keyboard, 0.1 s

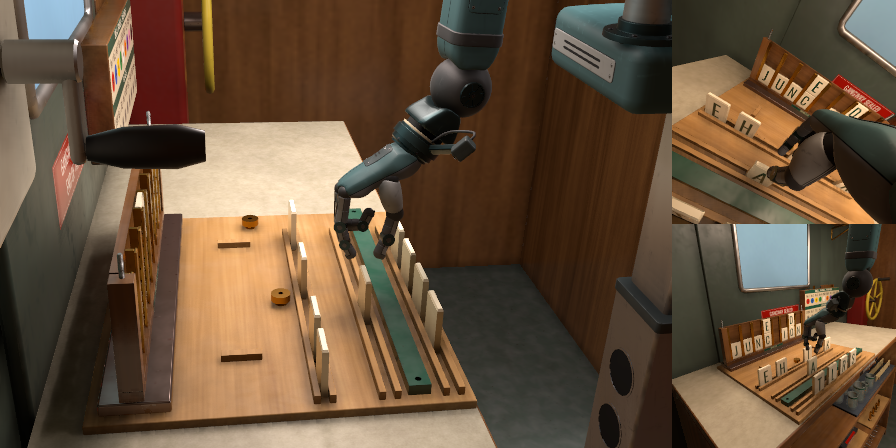R 52 484 938, 1 98 -18, -100 0 -4, 11, tips 15 29 124, 15 65 126, 6 44 74. Base. Camera 597, 1 43 90, 100 -3 0

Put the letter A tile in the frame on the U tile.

> f11 x7
